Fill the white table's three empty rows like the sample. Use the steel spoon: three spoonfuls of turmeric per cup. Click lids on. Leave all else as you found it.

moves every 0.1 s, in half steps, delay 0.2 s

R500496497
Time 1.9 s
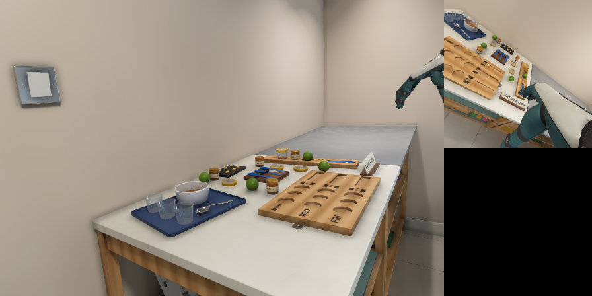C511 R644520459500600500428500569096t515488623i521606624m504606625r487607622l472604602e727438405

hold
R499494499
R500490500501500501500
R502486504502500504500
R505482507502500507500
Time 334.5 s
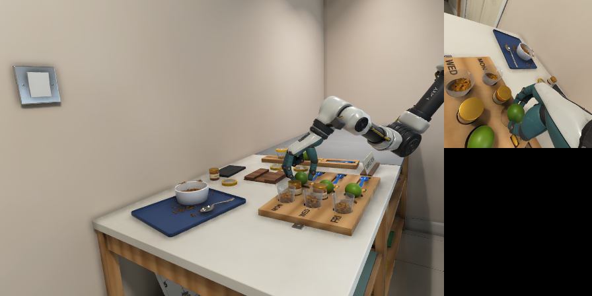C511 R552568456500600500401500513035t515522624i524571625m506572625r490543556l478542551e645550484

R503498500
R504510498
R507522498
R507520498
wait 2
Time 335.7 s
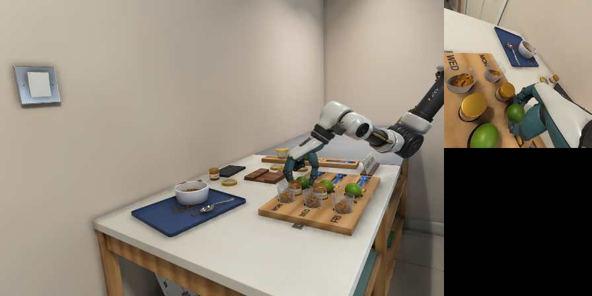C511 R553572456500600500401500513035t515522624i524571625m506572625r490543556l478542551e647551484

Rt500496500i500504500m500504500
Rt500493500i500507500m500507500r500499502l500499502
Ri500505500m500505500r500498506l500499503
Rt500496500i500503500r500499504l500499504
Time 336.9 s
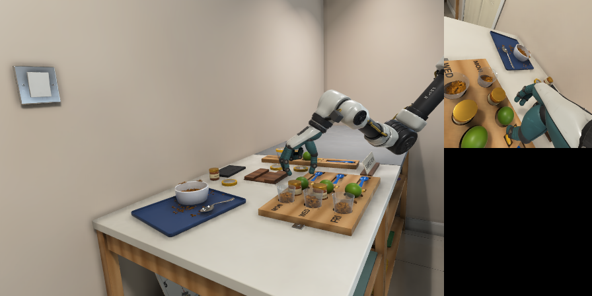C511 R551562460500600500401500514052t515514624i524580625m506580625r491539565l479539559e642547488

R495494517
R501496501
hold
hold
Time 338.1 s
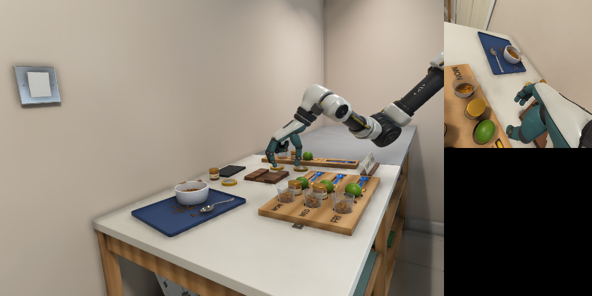C511 R540559465500600500401500516052t515514624i524580625m506580625r491540565l479539560e631542492

B547493501
B543494501
B538495501
B531496501
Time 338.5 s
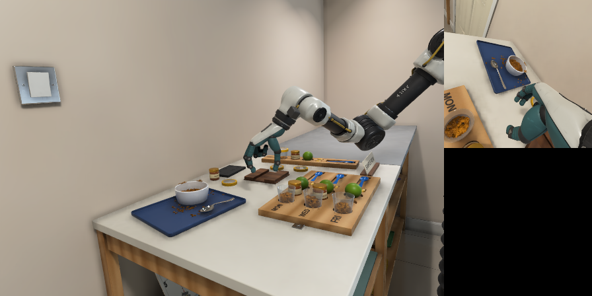C511 R522559456501600500401500516052t515514624i524580625m506580625r491540565l479539560e613542484

B524496501
B514498500
hold
hold
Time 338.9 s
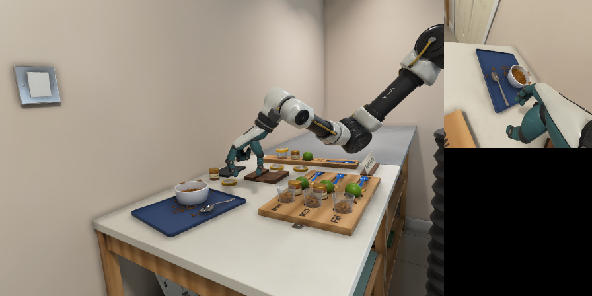C511 R509559449501600500401500516052t515514624i524580625m506580625r491540565l479539560e601542478

hold
hold
hold
hold
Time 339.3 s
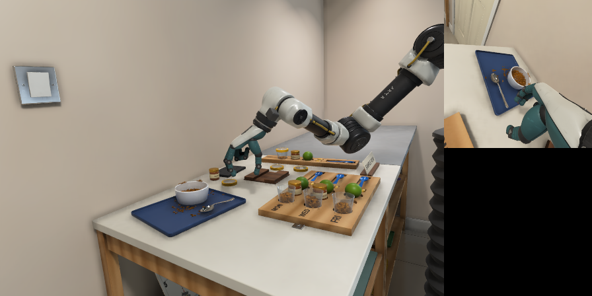C511 R509559450500600500401500516052t515514624i524580625m506580625r491540565l479539560e600542478

hold
hold
hold
hold
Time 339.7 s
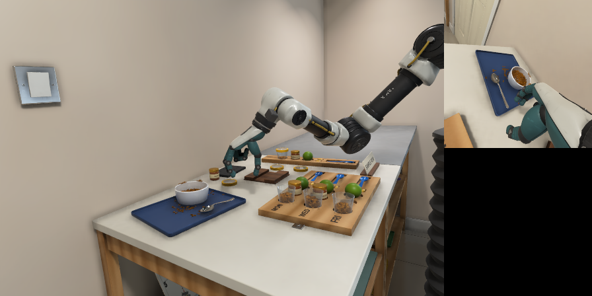C511 R508559449501600500401501516052t515514624i524580625m506580625r491540565l479539560e600542477

R491496524500502500500
R481496550500506500500
R470496579500508500500
R464498592500510500500
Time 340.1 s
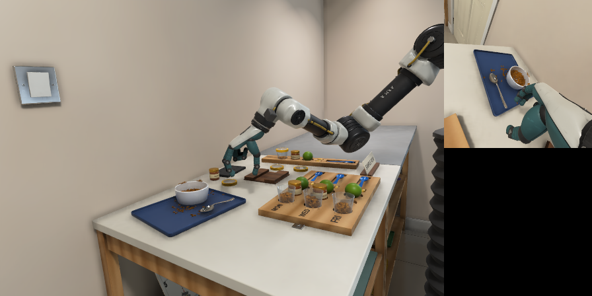C511 R507559452500600500401500517052t515514624i524580625m506580625r491540565l479539560e599541479

R463496599500510500500
R461494598500512503500
R460494599500512503500
R460498599501512501500
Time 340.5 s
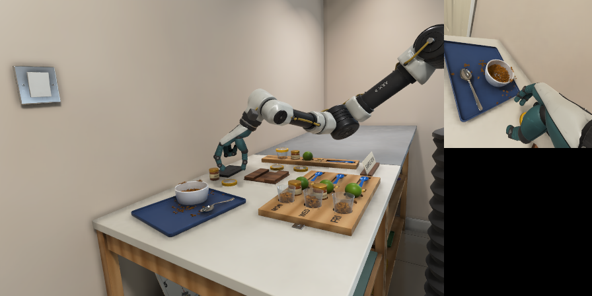C511 R499559471501600500403501523052t515514624i524580625m506580625r491540566l479539560e597532491

R460498599500510500500
R461502601501510501500
R463508599501510501500
R462516593501510501500
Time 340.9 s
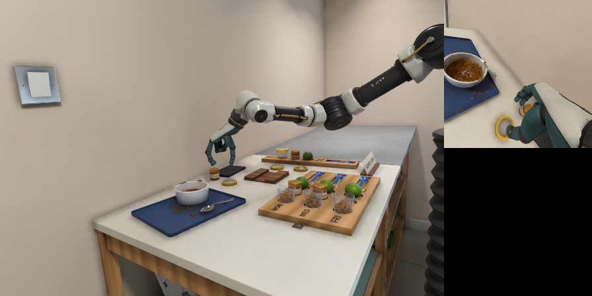C511 R491560492501600500405501531052t515514624i524580625m506580625r491540566l479539560e594524495

R472524572500508503500
R483532547501506501500
R495524520
R500506503
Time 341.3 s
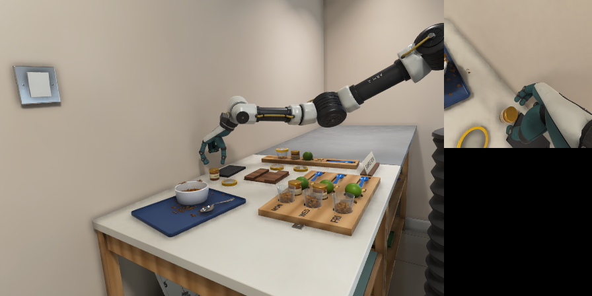C511 R484564509500600499407500537052t515514624i524580625m506580625r491540566l479539560e588521490

hold
hold
hold
hold
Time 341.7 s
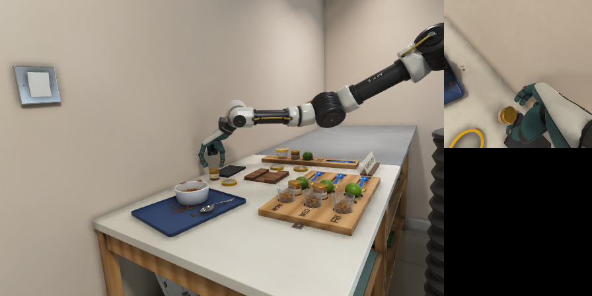C511 R483566511500600500407500538052t515514624i524580625m506580625r491540566l479539560e586520487

hold
R506496497
hold
R506494497
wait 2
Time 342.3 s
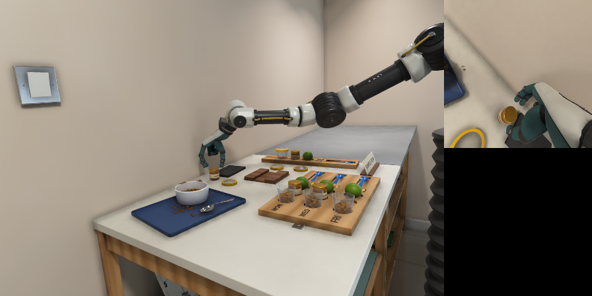C511 R483567511500600500407500538052t515514624i524580625m506580625r491540566l479539560e586521487

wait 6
R504506496
R504518493499502501500
R505526491
R504522496
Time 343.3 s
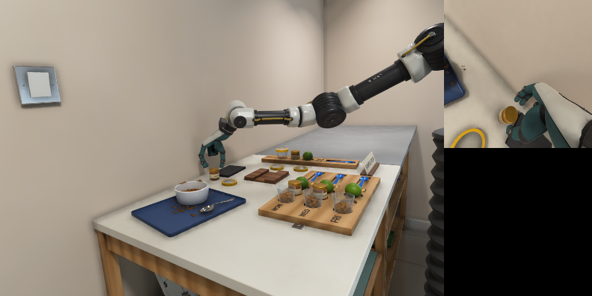C511 R483568510500600500407500538052t515514624i524580625m506580625r491540566l479539560e586521487

R504514498
hold
hold
Rt500506500i500494500m500494500
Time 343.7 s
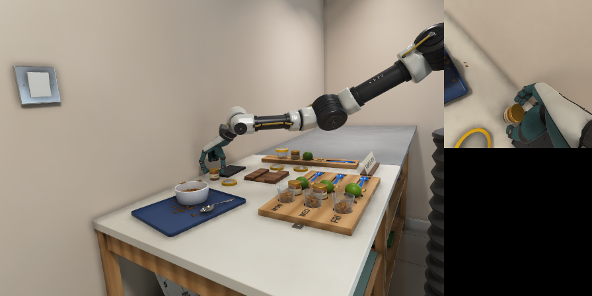C511 R483572509500600500408500539052t515514624i524580625m506580625r491540566l479539560e586522485

Rt500512500i500488500m500488500
Rt500512500i500488500m500488500
Rt500504500i500496500m500496500
Rt500504499i499500500m500499499l500500499
Rt501513497i499496499m500496498r499500497l500500497
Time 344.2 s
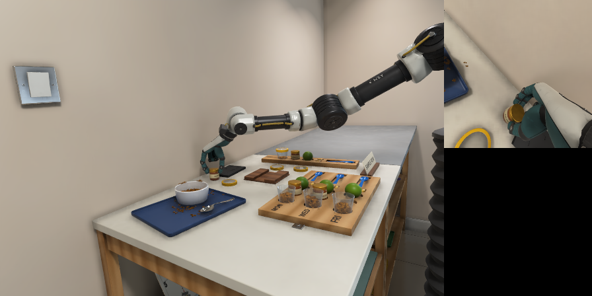C511 R483572509500600500408500539033t515523625i524570625m506570625r491540566l479539560e586522485

Rt502520495i499492498m500492497l501500497
Rt501517495i499491498r500500497
R504490498t501518495i499488497m500489497r500500497l501501498
R507464495500496500500l501501498
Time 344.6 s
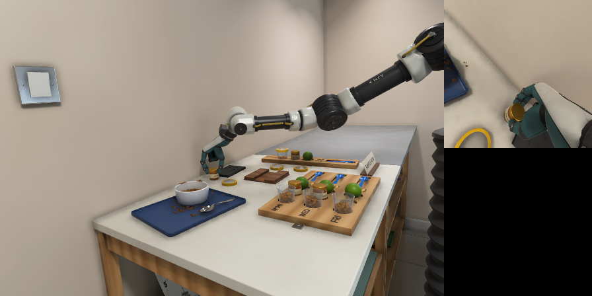C511 R483572509500600500408500539029t515526624i524570625m506570625r490540563l479539557e586522485

R511434488500492500500r500500497l500500498
R520414470501482501500r500500497l500500498
R532414448500470500500
R537432434500462500500r500501498l500501498
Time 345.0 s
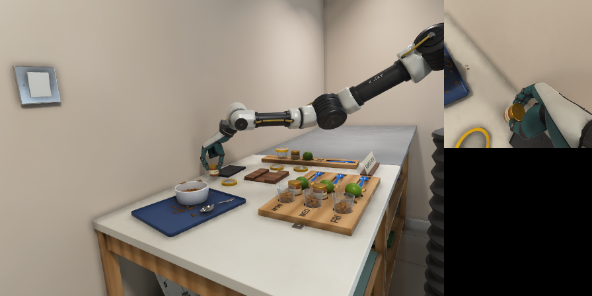C511 R483567508500600500407500536028t515526624i524569625m506569625r490540560l479540555e587521489

R540452428500458500500
R540474428499456499500
R540482428499456499500r500501498l500501499
R538490426499458499500
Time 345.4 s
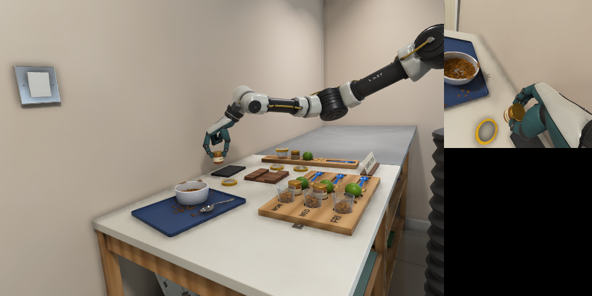C511 R489553496499600501401499513028t515526624i524569625m506569625r490541558l478541552e594516502

R538492426499458499500
R538494429499458499500t502518495r499502499l500500499
R538494432500458500500
R541496432499458501500
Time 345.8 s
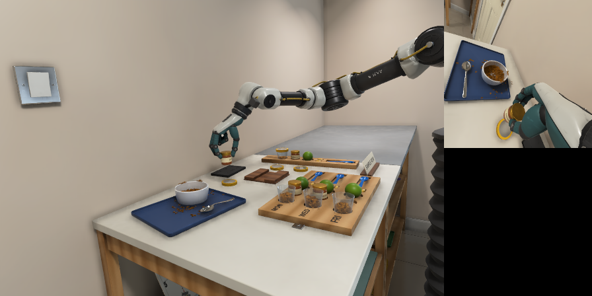C511 R497552482500600500401500483028t515526624i524569625m506569625r490542556l478542551e598509510

R541496435499458501500
R542496438499458499500
R542496440499458499500
R542496443500458500500
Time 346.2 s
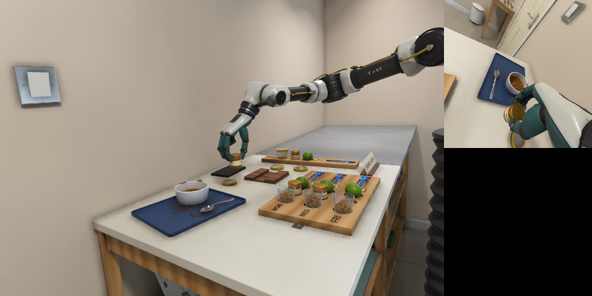C511 R504552468499600500411500455028t515526624i524569625m506569625r490543556l478542551e599502514

R545496446500458500500
R548496449500458500500
R551496451500458500500
R555496453500460500500
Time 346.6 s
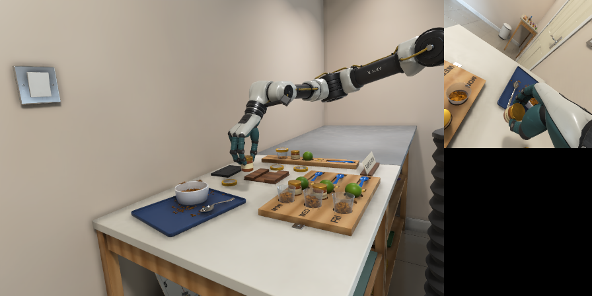C511 R513552456500600500428500431028t515526624i524569625m506569625r490543556l478542551e599502514

R558496453499460499500
R562496451499458499500
R566496449500458500500
R572496446500458500500
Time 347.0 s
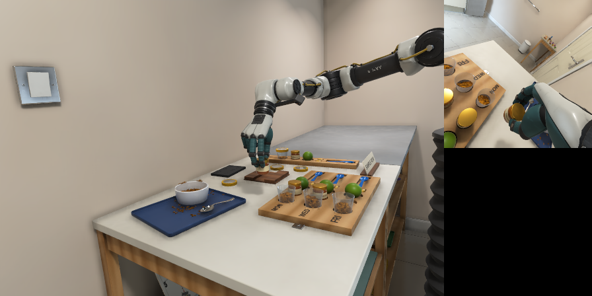C511 R525552445500600500454500411028t515526624i524569625m506569625r490543556l478542551e599500514

R574496446500460500500
R579496445499460499500
R583498446499458499500
R586498449500458500500
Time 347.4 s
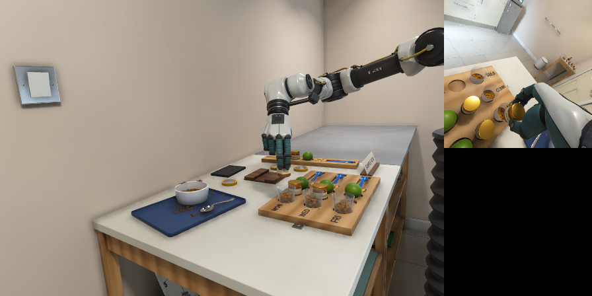C511 R537552436499600500479500402028t515526624i524569625m506569625r490543556l478542551e599503513

R586496457501458499500
R588496467501458499500
R590502477500460500500
R586526487500464500500
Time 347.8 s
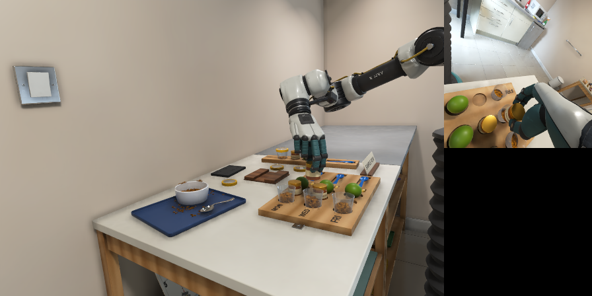C511 R554552426499600500508500400028t515526624i524569625m506569625r490543556l478542551e600512510

R576552497499468499500
R550564500500478497500
R523558499
R507536495
